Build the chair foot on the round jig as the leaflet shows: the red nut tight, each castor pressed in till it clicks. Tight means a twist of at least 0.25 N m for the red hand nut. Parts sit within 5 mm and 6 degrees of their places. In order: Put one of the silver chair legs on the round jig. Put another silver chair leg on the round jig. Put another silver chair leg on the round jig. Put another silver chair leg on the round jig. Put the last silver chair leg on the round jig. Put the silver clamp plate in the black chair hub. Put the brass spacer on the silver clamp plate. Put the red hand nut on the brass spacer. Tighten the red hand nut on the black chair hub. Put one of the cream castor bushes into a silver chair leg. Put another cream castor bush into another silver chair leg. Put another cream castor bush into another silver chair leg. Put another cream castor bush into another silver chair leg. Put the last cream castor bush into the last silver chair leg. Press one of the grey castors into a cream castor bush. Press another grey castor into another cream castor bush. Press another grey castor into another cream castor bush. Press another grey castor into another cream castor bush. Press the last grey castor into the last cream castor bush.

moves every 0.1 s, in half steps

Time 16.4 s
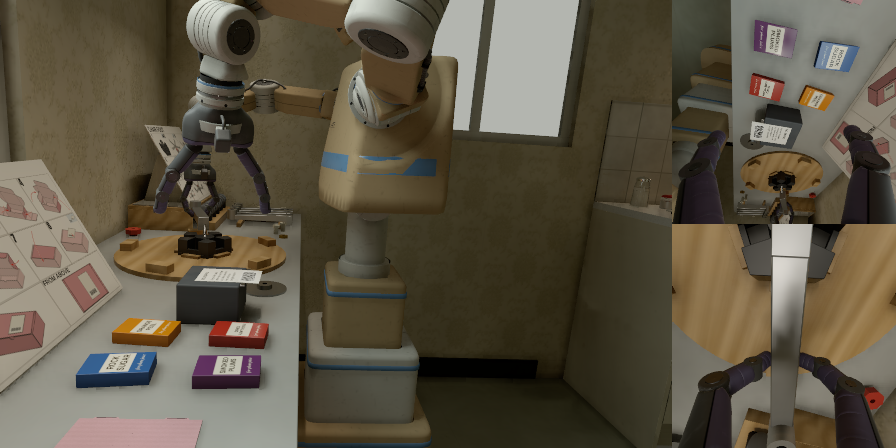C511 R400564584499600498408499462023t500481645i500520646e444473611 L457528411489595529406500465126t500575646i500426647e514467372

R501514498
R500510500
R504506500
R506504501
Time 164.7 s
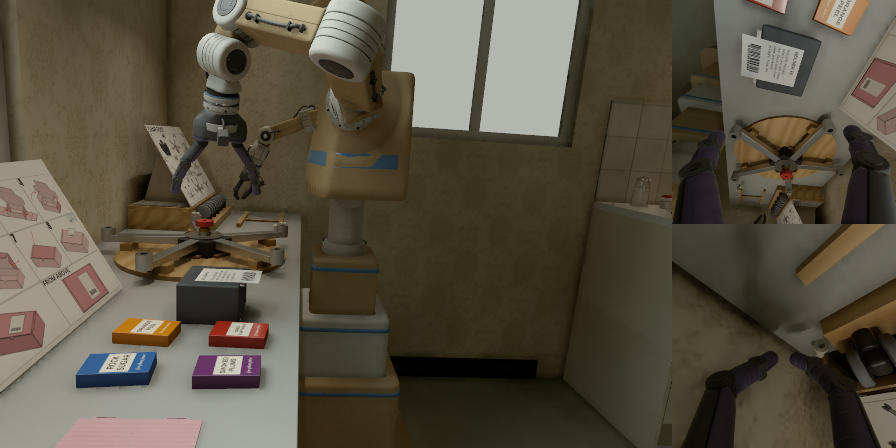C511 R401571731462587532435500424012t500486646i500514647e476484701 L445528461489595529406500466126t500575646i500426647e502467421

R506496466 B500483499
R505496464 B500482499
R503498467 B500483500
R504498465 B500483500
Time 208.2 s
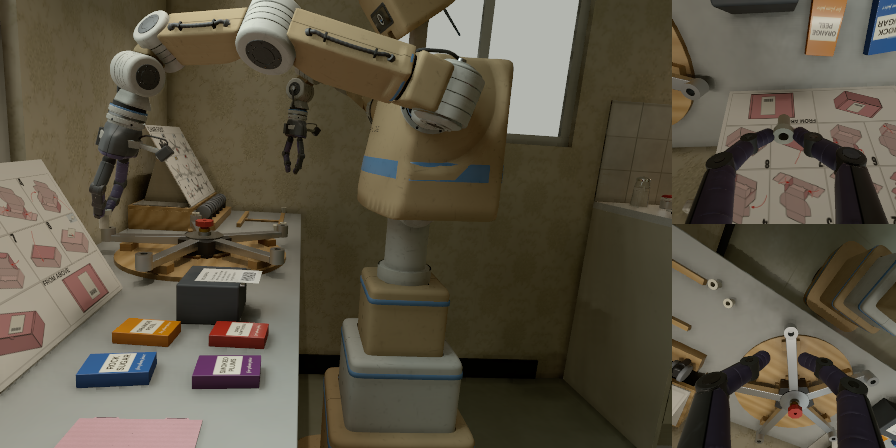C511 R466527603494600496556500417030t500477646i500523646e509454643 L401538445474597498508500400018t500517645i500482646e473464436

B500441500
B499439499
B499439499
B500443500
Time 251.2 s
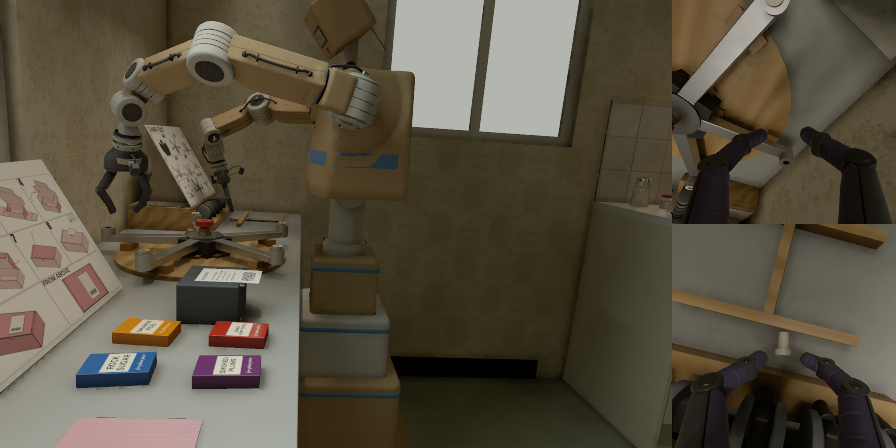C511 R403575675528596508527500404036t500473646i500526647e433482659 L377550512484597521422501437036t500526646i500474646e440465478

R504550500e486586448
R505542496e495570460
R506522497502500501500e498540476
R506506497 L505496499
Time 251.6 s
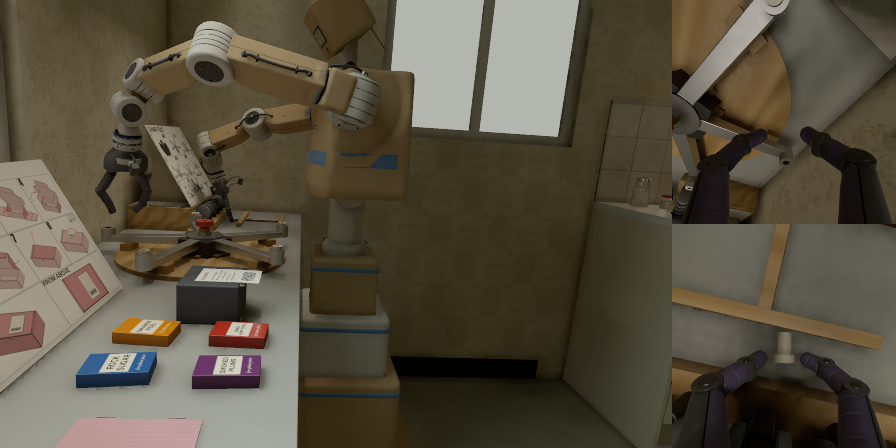C511 R403584675530595507526499403036t500473646i500526647e432495652 L377550512484597521422501437036t500526646i500474646e440465478

hold
Rt500506500i500494500
Rt500512500i500488500
Rt500509500i500492500
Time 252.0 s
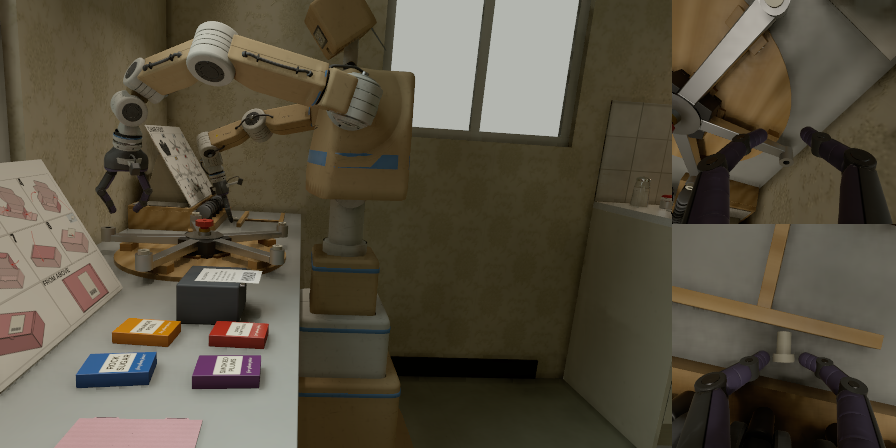C511 R403584675530595508526500403027t500479646i500522647e432495652 L377550512484597521422501437036t500526646i500474646e440465478

Rt500503499i500494498
Rt500503499i500493498
Rt500504499i500492498
hold
Ri500494498
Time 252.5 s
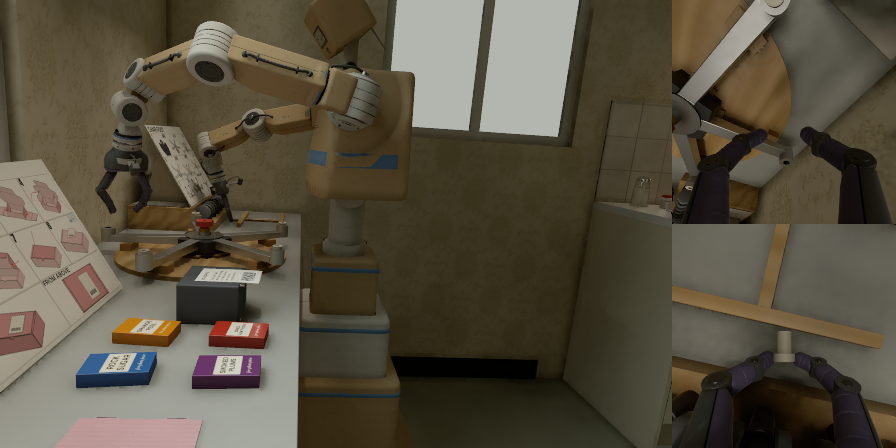C511 R403584675530595508526500403019t500482646i500517646e432495652 L377550512484597521422501437036t500526646i500474646e440465478

hold
R508492498
R508464493498498503500e504454533
R508434482498498508500i500495499e515414566
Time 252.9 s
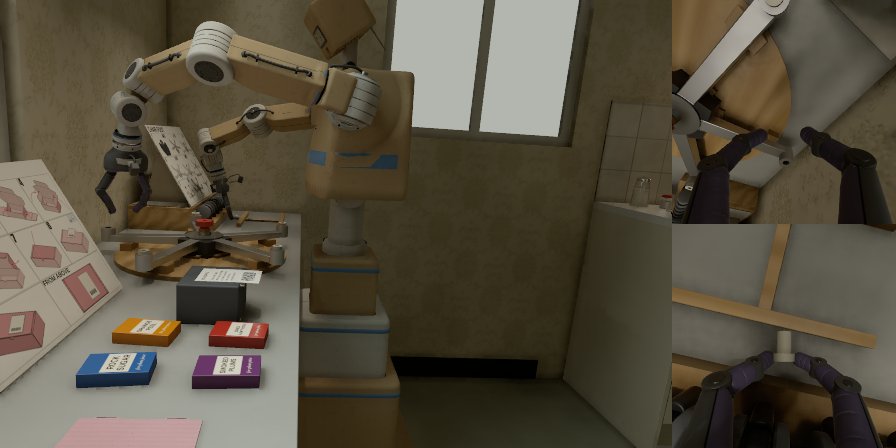C511 R403579675528596507527500404019t500482646i500517646e432491655 L377550512484597521422501437036t500526646i500474646e440465478

R508422454495494516500t500503499i500496499
R506424430493492524500
R499430409490490529500
R493440392489490531500e527460534
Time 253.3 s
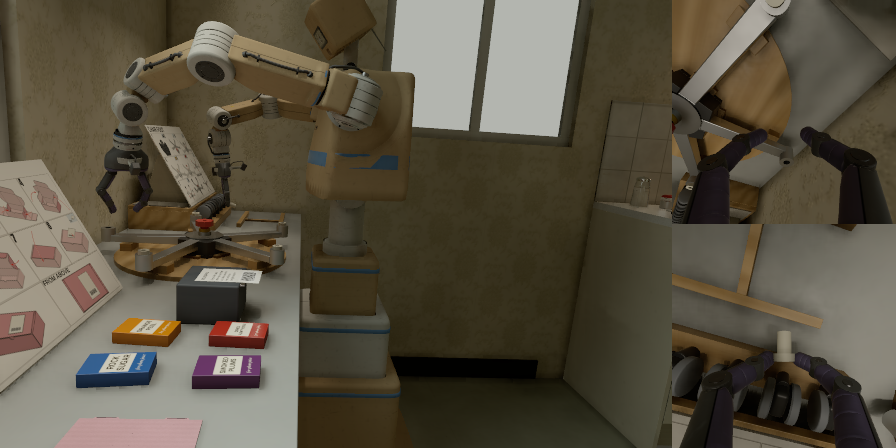C511 R402565660510599504532501405019t500482646i500517646e441475673 L377550512484597521422501437036t500526646i500474646e440466478

R486450379486490533500t500504498i500494498e515462513
R481460372485488535500t500505498
R480470373484488532500
R474476372483488534500t500504499
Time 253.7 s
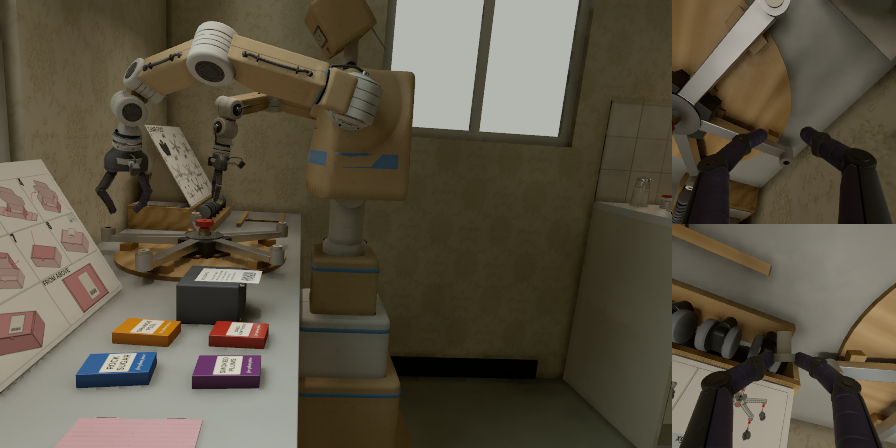C511 R397558633485599494540501408018t500483646i500517646e442469674 L377550512484597521422501437036t500526646i500474646e440465478

R469480374483488534500
R463484375482488536500
R458486377480488535500
R453492376481488533500
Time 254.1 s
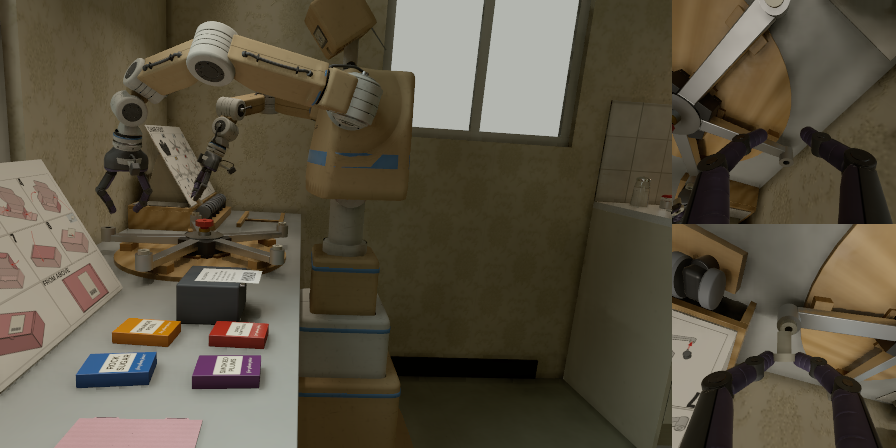C511 R388555607462590480548500412019t500482646i500517646e438472668 L377550512484597521422501437036t500526646i500474646e440465478

R449494381481488533500
R447498384479488532500
R445500388479490532500e477542448
R440502387479490532500e478546441
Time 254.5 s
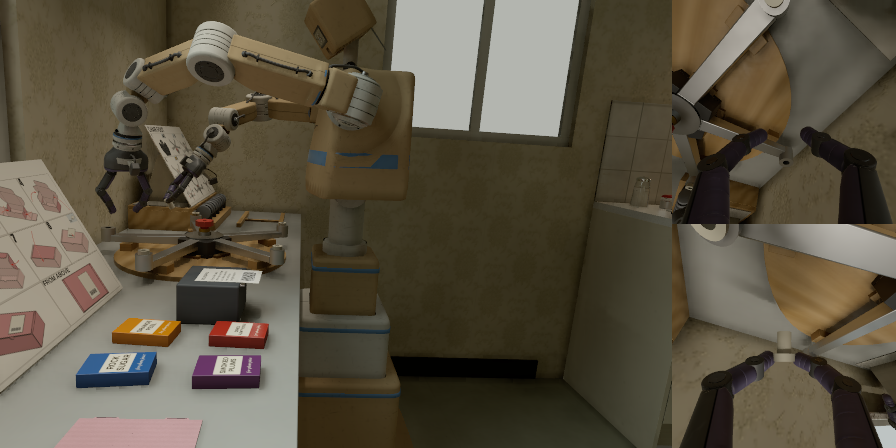C511 R375554582446576465554499416019t500482646i500517646e432479657 L377550512484597521422501437036t500526646i500474646e440465478

R435506391479488532500e482552439
R431510391479488532500
R431514396479490532500
R432516398479490529500
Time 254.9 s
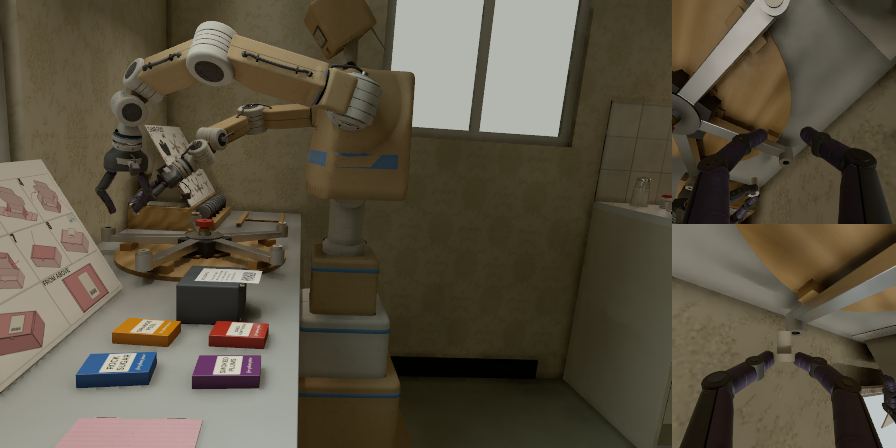C511 R360556558436558450561499421019t500482646i500517646e429490642 L377550512484597521422501437036t500526646i500474646e440465478

R440520415481490526500
R454526436485492522500
R471522462491496516500
R490510485495498509500
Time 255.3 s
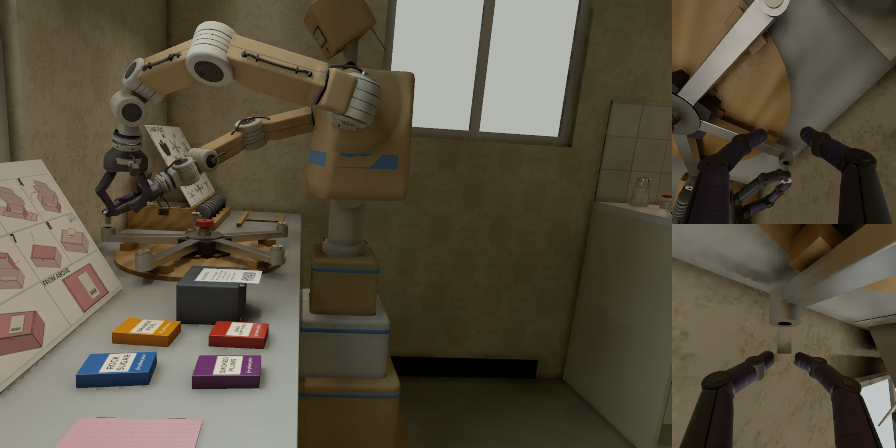C511 R351560546432545442564499423019t500482646i500517646e431502627 L377550512484596521422501437036t500526646i500474646e440465478

hold
hold
Rt500503499i500495499
hold
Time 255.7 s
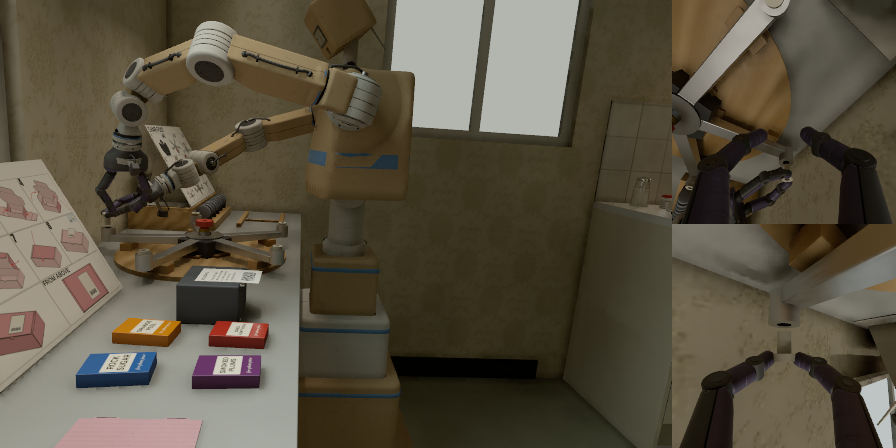C511 R351561546432544442565500424019t500482646i500518647e431503626 L377550512484596521422501437036t500526646i500474646e440465478

R502498504
R501498505
R501498505
hold
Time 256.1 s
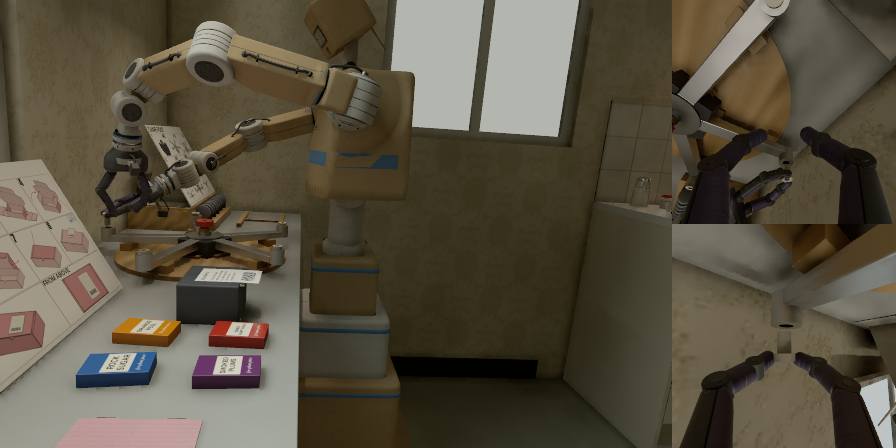C511 R351561546432544442565500424019t500482646i500518647e431504627 L377550512484596521422501437036t500526646i500474646e440465478

hold
R503502502497500498500
R505506503495500497500
R505510503
R503510502498500499500
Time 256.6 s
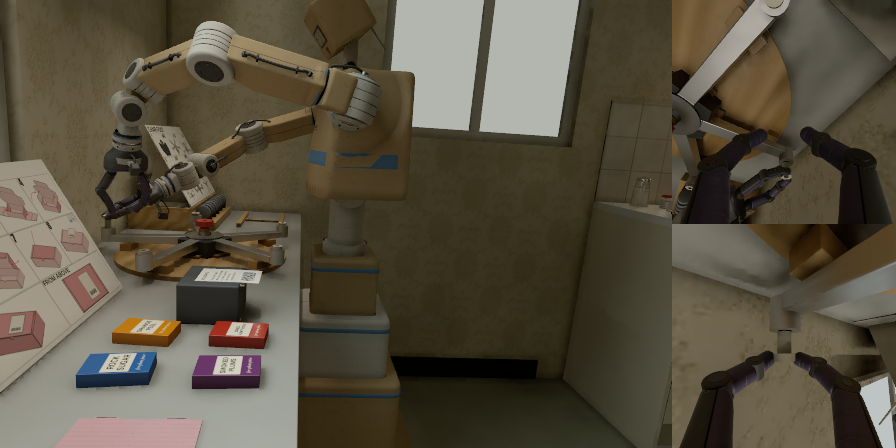C511 R351563547432544441565497424019t500482646i500518647e432505627 L377550512484596521422501437036t500526646i500474646e440465478

R503506499
hold
R503496502
hold
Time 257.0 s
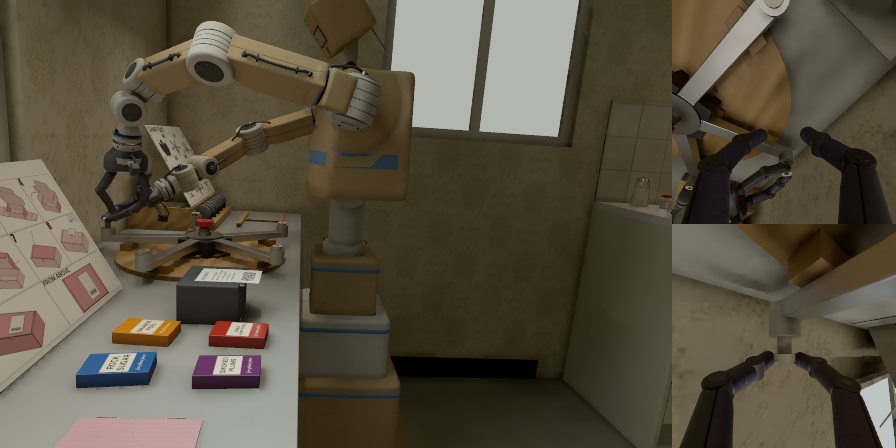C511 R351564546433544441565496424019t500482646i500518647e432506626 L377550512484596521422501437036t500526646i500474646e440465478

R503498502
R503512502
R503526502t500502500i500496499
R503520502t500501500i500499500
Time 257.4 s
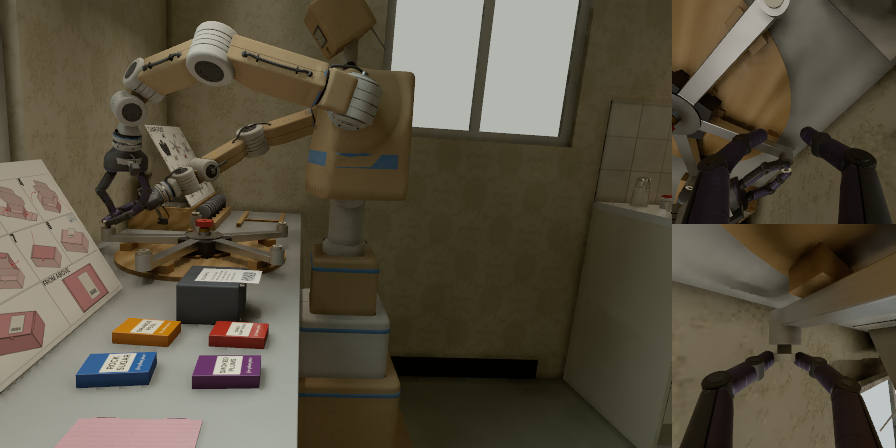C511 R351567546433544441565496424019t500482646i500518647e433508624 L377550512484596521422501437036t500526646i500474646e440465478

R503506502t500499500i500501500
Rt500497500i500503500
Rt500494500i500505500
Rt500491500i500507500
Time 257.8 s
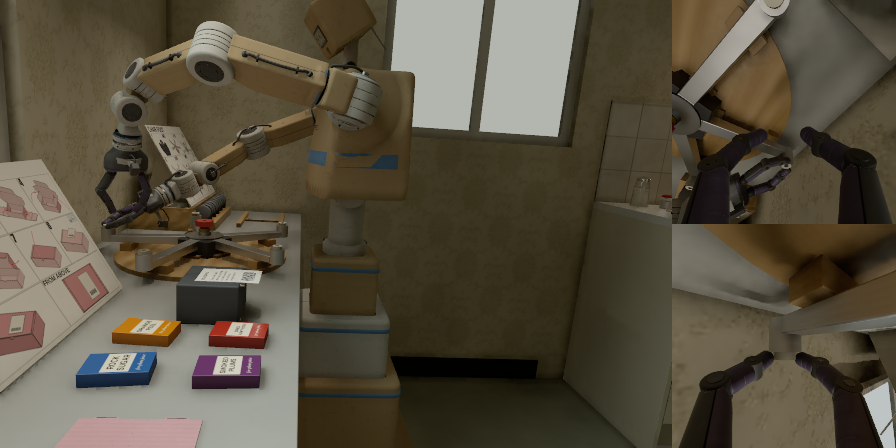C511 R351568547432544441565496424025t500479646i500521647e434509624 L377550512484596521422501437036t500526646i500474646e440465478

Rt500492500
Rt500497500i500503500
Ri500501499
Rt500502500
Rt500501500
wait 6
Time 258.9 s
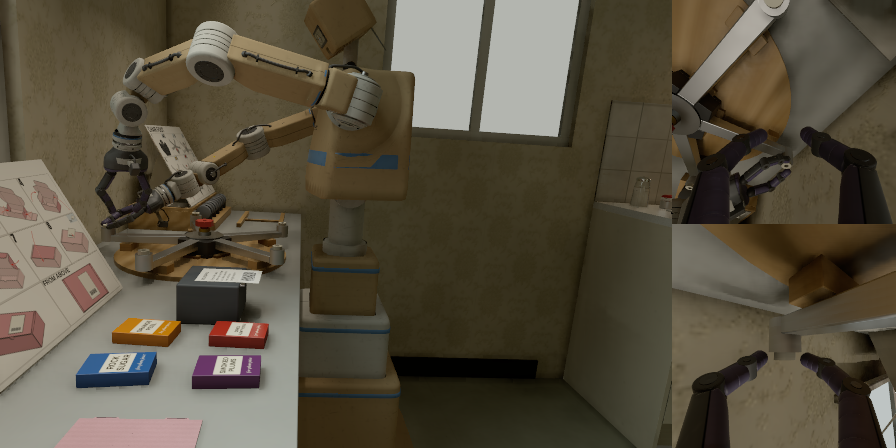C511 R351568546432544441565496424036t500474646i500526646e433509624 L377550512484596521422501437036t500526646i500474646e440465478

R503466502t500489500i500511500 L512464495
R504440500e484458521 L523428488498504499500
R505450503e486464513 L546408469497506501500
R505482503 L570414450498508499500
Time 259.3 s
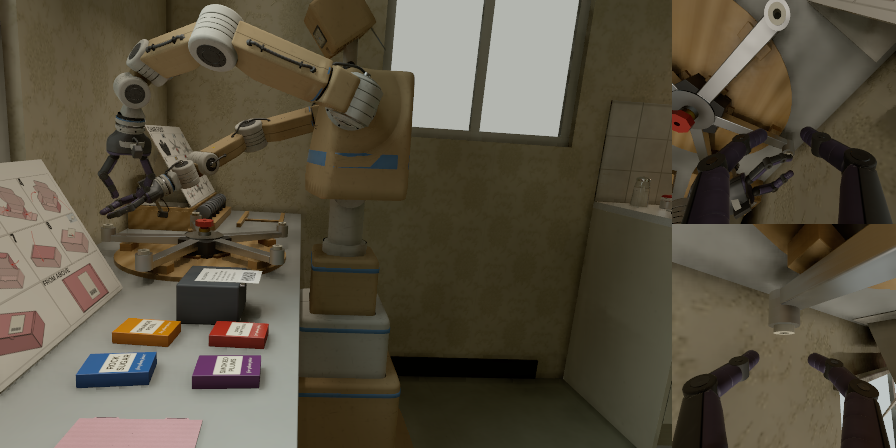C511 R351560547432544441565496424055t500464646i500535646e431503627 L381538509484597520421500439036t500526646i500474646e444457472

L586426434499510497500
L597440427498512496500e568452414
L604454424498512496500e575464414
L608464421498512496500e580478417
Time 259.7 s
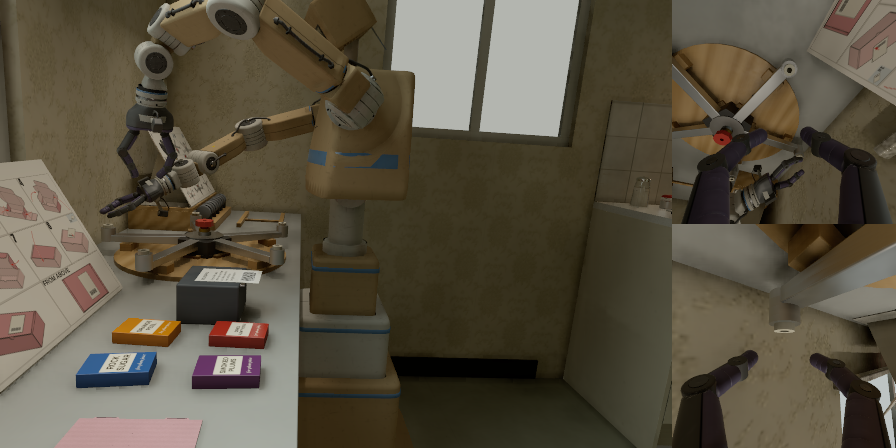C511 R351560546432544441565496424057t500463646i500536646e431503627 L400526494485597520416499445036t500526646i500474646e458447453

L609474419498512496500
L609482419498512496500
L608490421498512496500
L608496421498512496500
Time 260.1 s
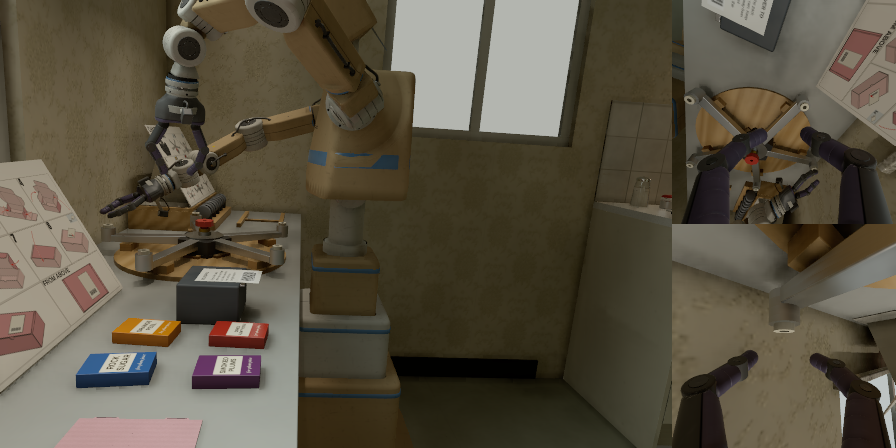C511 R351560546432544441565496424057t500463646i500536646e431503627 L422522477488597520412499452036t500526646i500474646e478448435

L607504423498510496500
L602514427496510495500
L580524445496510495500
L556528463e540536479
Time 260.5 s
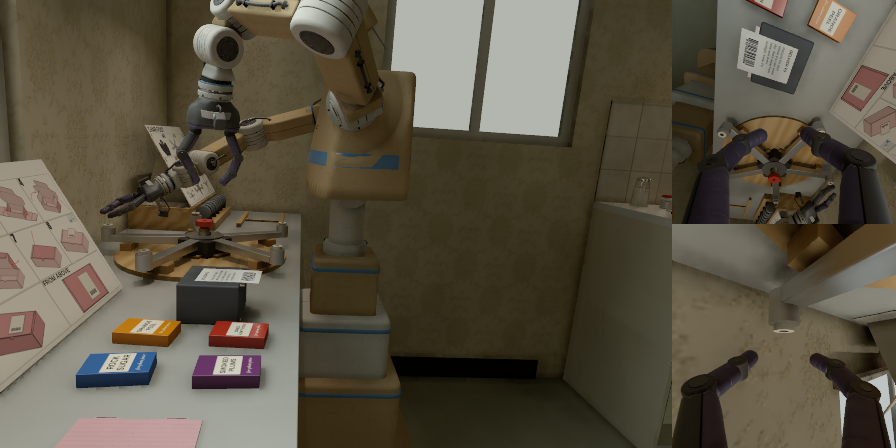C511 R351560546432544441565497424057t500463646i500536646e431503627 L442525462490597520409499459036t500526646i500474646e496459424

L529520482499504497500e517514494
L512506495499502497500e503500499
hold
hold
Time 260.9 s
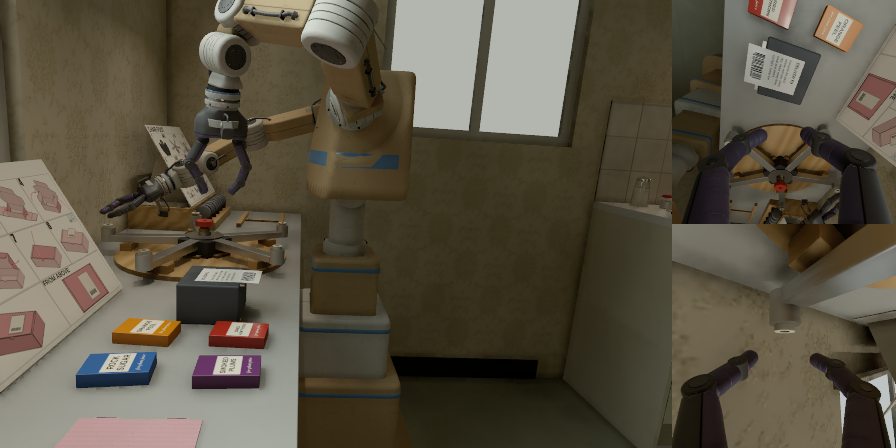C511 R351560547432544441565496424057t500463646i500536646e431503627 L445528460491598520408500460036t500526646i500474646e499462422

hold
hold
L502496504
L501496505
hold
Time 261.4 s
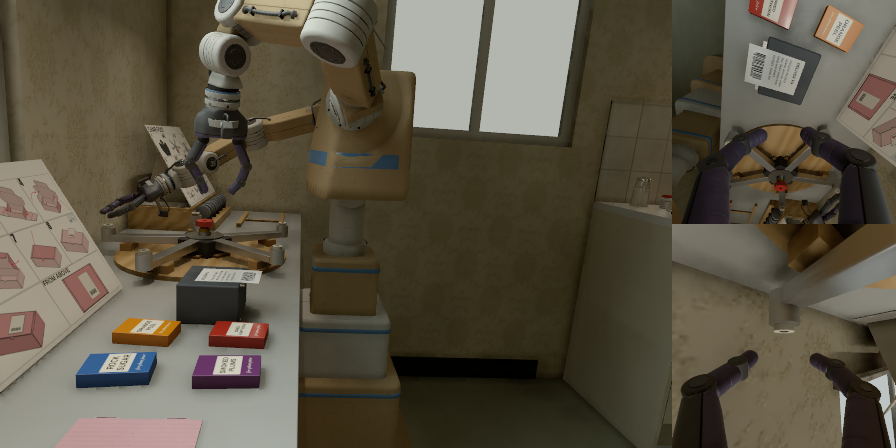C511 R351560546432544441565496424057t500463646i500536646e431503627 L445528460492598520408500460036t500526646i500474646e499461422

hold
hold
B500503500
B500513500
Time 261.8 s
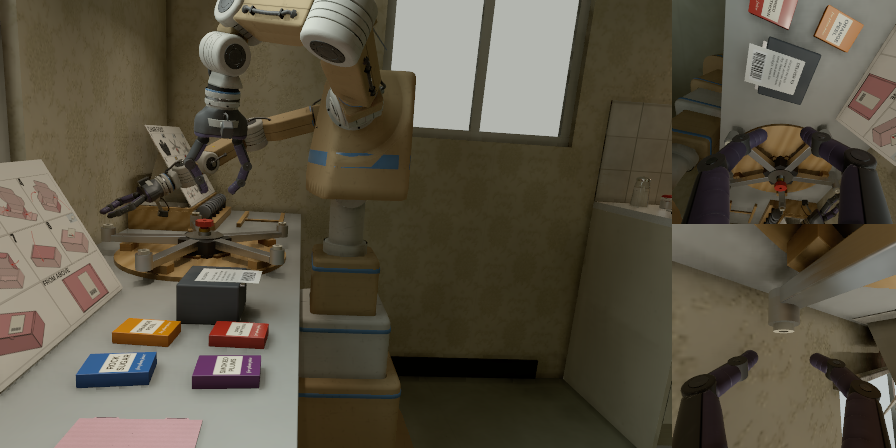C511 R351560546432544441565496424057t500463646i500536646e431503627 L445527459492598520408500460036t500526646i500474646e499461422

B500527500
B500540500
B501549500
B501556500
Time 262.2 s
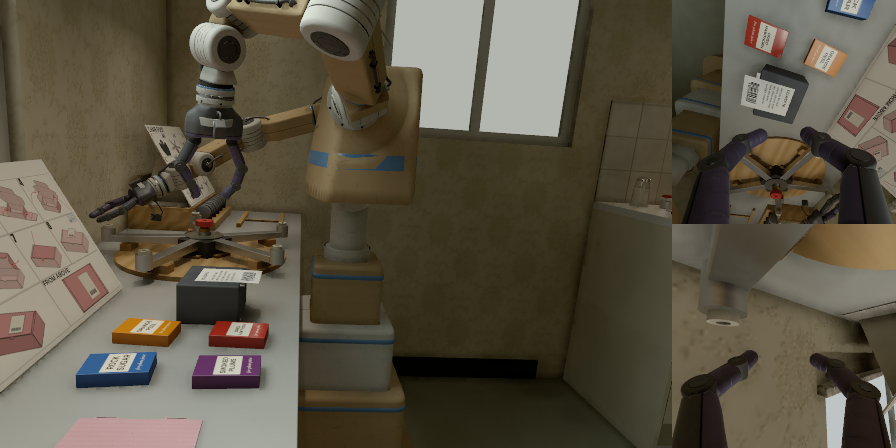C511 R352560528433544441565496424057t500463646i500536646e432503611 L446528441492598520408500460036t500526646i500474646e500462407

B501561500
B500559501
B500553501
B500544500
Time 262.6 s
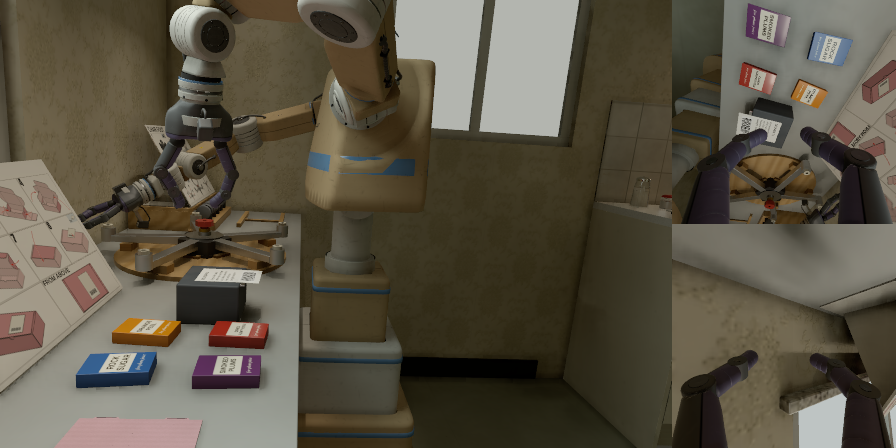C511 R353560504433544441565497424057t500463646i500536646e433503587 L448528417492598520408500460036t500526646i500474646e501461383

B501532500
B500517500
hold
hold
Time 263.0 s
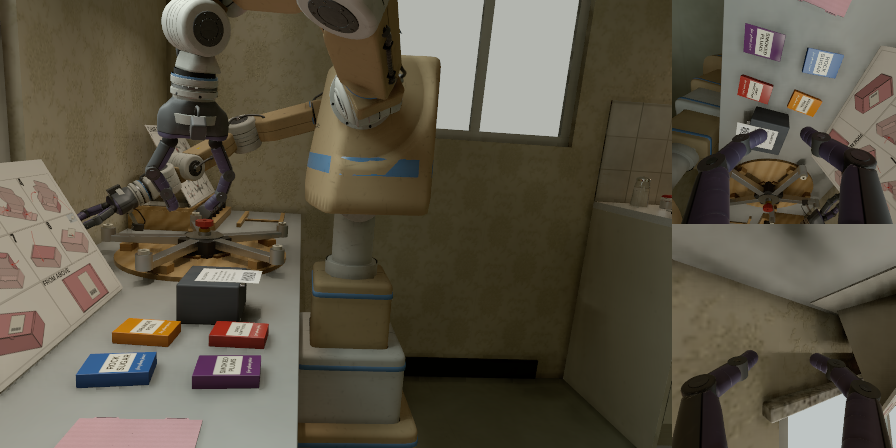C511 R354560498433544441565496424057t500463646i500536646e434503579 L448527412492598520408500460036t500526646i500474646e501461374

hold
hold
hold
hold
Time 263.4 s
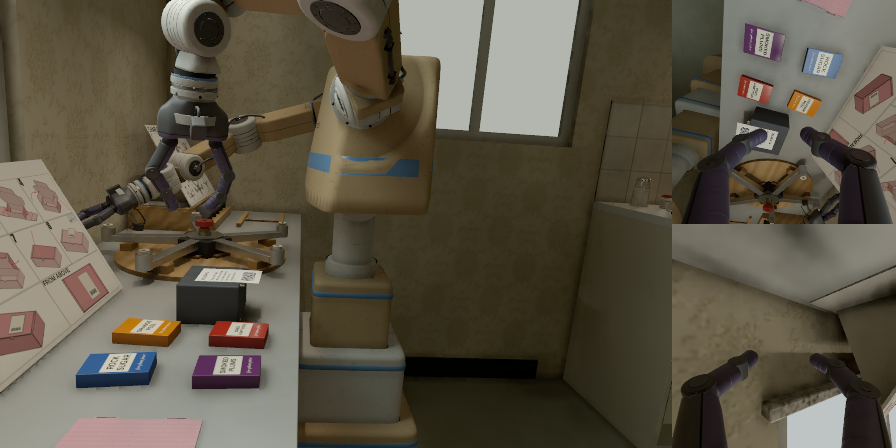C511 R354560498433544441565496424057t500463646i500536646e434503579 L448528411492598520408500460036t500526646i500474646e502461374

hold
hold
hold
hold
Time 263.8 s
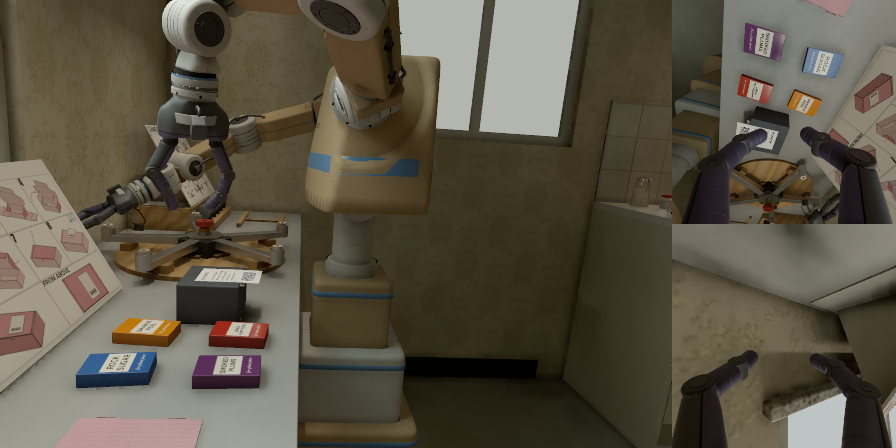C511 R354560498433544441565496424057t500463646i500536646e434503579 L448528412492598520408500460036t500526646i500474646e502461374

R508476526502502497500
R517454554502506492500
R524450587503508488500
R531458610505510484500
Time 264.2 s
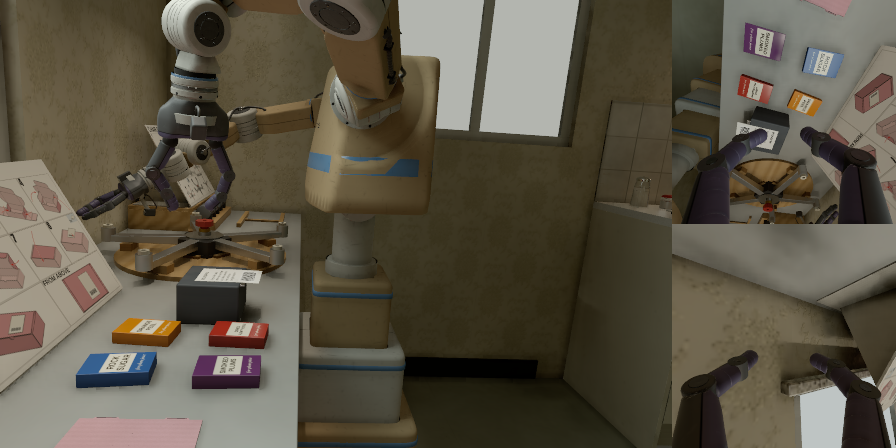C511 R357553511433549445561494421057t500463646i500537646e432496591 L448528412492598520408500460036t500526646i500474646e502461374

R534468626505512482500e512444604
R536474627507512483500
R536480627508512482500
R536484627508512482500
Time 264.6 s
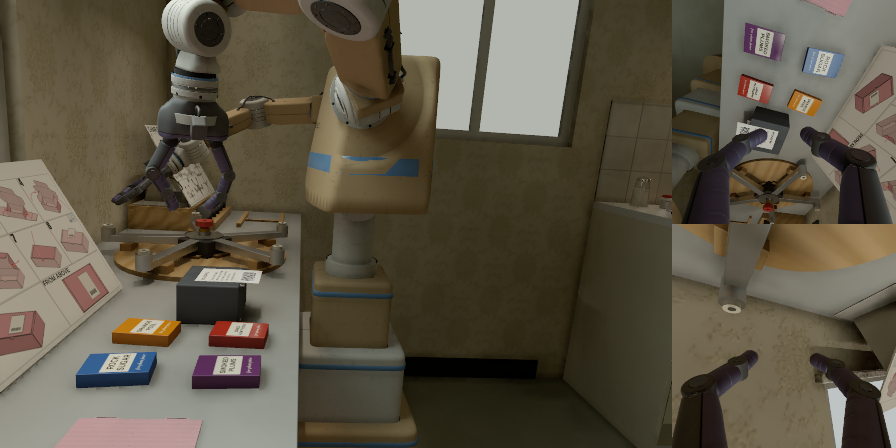C511 R365549537435560453552491415057t500463646i500537646e437486613 L448528412492598520408500460036t500526646i500474646e502461374

R536486627505512482500
R536488629507514483500e547470575
R535492628507514483500e548470565
R535494628507514483500e552474562
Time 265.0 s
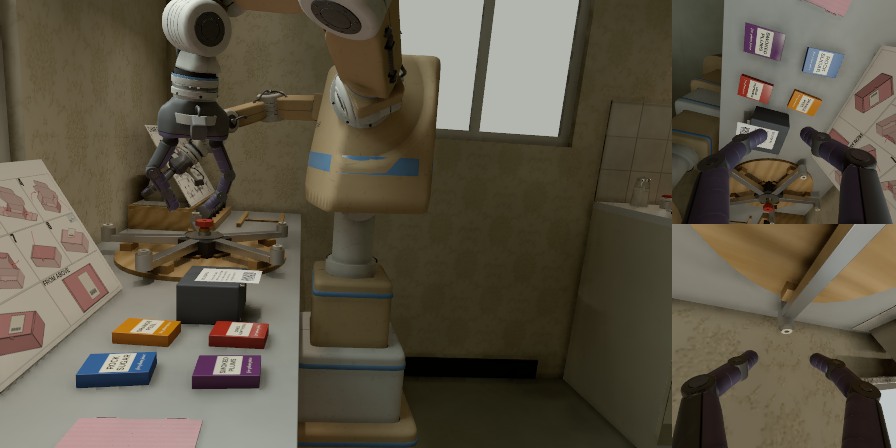C511 R372548564438569463543490410057t500463646i500537646e446480629 L448528412492598520408500460036t500526646i500474646e502461374

R536498629506516485500e556482560
R537496628508516486500
R537500628508516486500
R535500628508516486500
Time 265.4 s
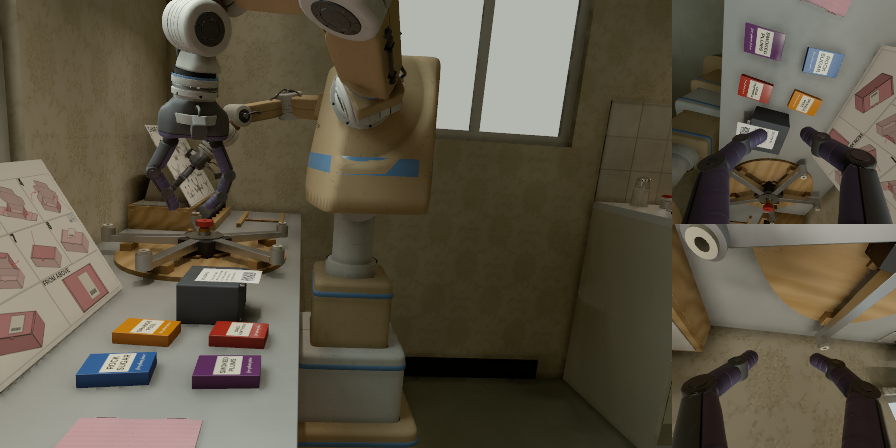C511 R379548590441576473531491405057t500463646i500537646e460477642 L448527412492598520408500460036t500526646i500474646e502461374

R536504627510516487500
R534506626510518487500
R535510624510518487500
R535512624509518489500
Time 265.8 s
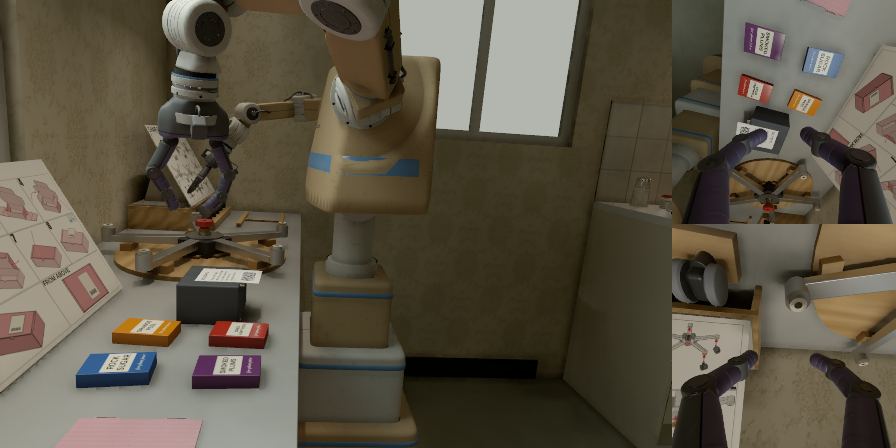C511 R386550617446583485519495402057t500463646i500537646e471478649 L448527412492598520408500460036t500526646i500474646e501461374

R535518619509518489500
R533526611508516491500
R526532587508512493500
R517532554507508495500e503502502
